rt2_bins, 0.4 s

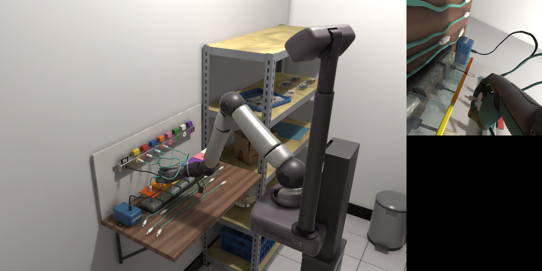R 669 53 985, 96 -1 -27, 4 100 9, 0, tips 17 35 106, 19 55 108, 6 45 62, -10 43 56, -22 42 50. Base. Camera -328 1153 1854, 51 -76 -41, -83 -56 0

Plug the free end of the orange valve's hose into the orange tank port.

0 128 128 128 128 128 128 255 128 128 128 128 128 128 128 128 128 128 128 128 128 128 128 128 128 128
